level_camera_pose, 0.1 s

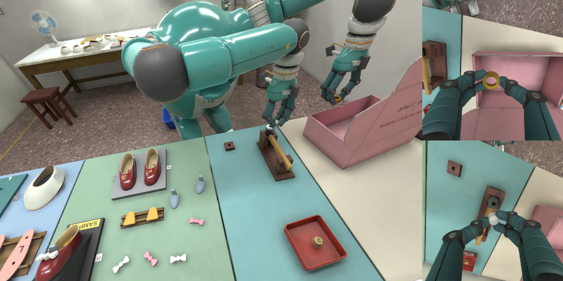R 160 375 457, -1 100 -1, 84 1 54, 6, tips 0 -13 145, 12 13 147, -12 8 145. L 351 341 511, 1 100 0, 95 0 30, 19, tips 0 18 145, 12 -19 146, -12 -18 146. Base. Camera 507, -7 69 72, 99 10 0
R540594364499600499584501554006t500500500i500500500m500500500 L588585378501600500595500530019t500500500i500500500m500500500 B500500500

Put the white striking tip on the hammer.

R539595367499600500584501554000t500509496i500486495m500496498 L588585378501600500595500530004t500482493i500515495m500512496
